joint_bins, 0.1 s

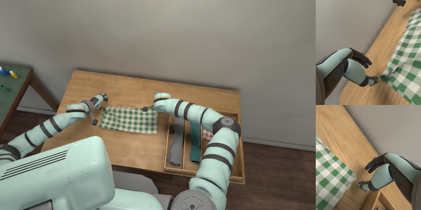R joints 70 39 -87 87 58 -61 89, 538 -94 58, -7 -1 -100, 98 17 -7, 35, tips 12 16 104, 18 63 105, 3 63 105. L joints 23 43 -38 105 30 -54 50, 502 184 57, 26 -4 -97, -91 34 -26, 35, tips 12 -16 104, 18 -63 105, 4 -63 105. Torso joints 310. Base. Camera 49 -130 985, 47 3 -88, 14 -99 3

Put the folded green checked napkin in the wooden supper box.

129 130 128 130 128 131 123 114 128 127 128 128 129 128 128 129 128 131 132 126 129 134 129 124 113 128 129 128 128 127 128 128 127 128 128 128 128 128
